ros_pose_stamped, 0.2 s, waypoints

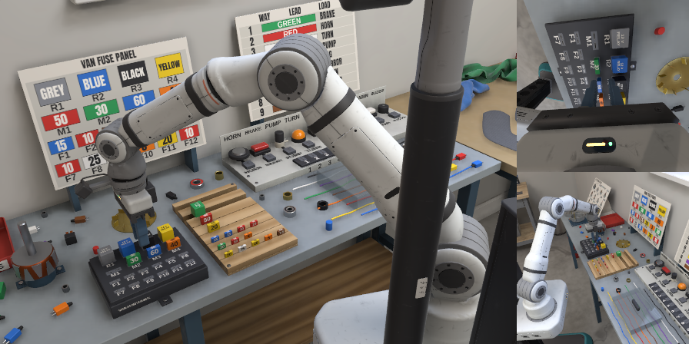R 355 524 93, -1 -1 -100, 94 34 -1, 21. Camera -521 417 725, 85 -14 -50, -20 -98 -5
pose: {position: {x: 0.3551, y: 0.5245, z: 0.0929}, orientation: {x: -0.574, y: -0.819, z: 0.005, w: 0.002}}
gripper: {position: 0.0206}

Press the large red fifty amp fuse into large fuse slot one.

pose: {position: {x: 0.3879, y: 0.4847, z: 0.1006}, orientation: {x: -0.574, y: -0.819, z: 0.005, w: 0.002}}
